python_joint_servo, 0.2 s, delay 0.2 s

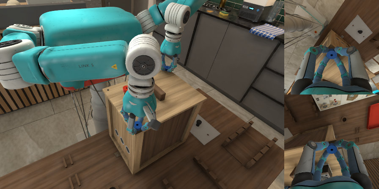R joints 103 28 -69 63 98 -101 -156, 535 -63 285, 0 -1 -100, -84 -55 1, 23, tips 0 -18 122, 19 0 123, 0 18 123, -17 0 122. L joints 132 72 -107 129 -58 73 156, 330 207 285, 0 0 -100, 9 100 0, 22, tips 0 19 122, 19 0 122, 0 -16 122, -17 0 122. Torso joints 377. Base. Camera 769 -221 650, -61 43 -66, 52 85 7
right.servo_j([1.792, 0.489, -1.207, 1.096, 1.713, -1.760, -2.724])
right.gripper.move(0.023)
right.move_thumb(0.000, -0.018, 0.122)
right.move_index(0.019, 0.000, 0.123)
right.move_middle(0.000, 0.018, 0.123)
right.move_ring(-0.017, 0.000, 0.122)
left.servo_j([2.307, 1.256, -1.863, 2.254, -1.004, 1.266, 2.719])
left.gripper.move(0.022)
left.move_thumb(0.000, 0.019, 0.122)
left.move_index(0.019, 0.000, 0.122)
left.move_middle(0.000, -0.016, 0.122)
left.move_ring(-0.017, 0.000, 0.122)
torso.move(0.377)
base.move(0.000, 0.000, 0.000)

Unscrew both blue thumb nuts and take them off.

right.servo_j([1.812, 0.502, -1.237, 1.104, 1.745, -1.740, -2.102])
right.gripper.move(0.030)
right.move_thumb(0.000, -0.021, 0.122)
right.move_index(0.023, 0.000, 0.123)
right.move_middle(0.000, 0.021, 0.123)
right.move_ring(-0.020, 0.000, 0.122)
left.servo_j([2.247, 1.269, -1.785, 2.252, -1.017, 1.306, 2.126])
left.gripper.move(0.028)
left.move_thumb(0.000, 0.022, 0.122)
left.move_index(0.022, 0.000, 0.122)
left.move_middle(0.000, -0.019, 0.122)
left.move_ring(-0.020, 0.000, 0.122)
torso.move(0.375)
base.move(0.000, 0.000, 0.001)
